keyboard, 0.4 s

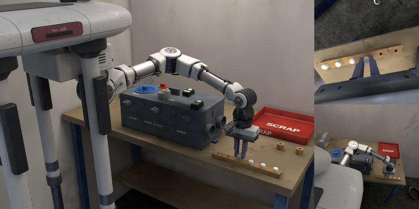R 297 638 1095, -1 100 0, -81 -1 59, 16. Base. Camera 670, -1 37 93, 100 2 0

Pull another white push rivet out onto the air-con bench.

> f10 x16
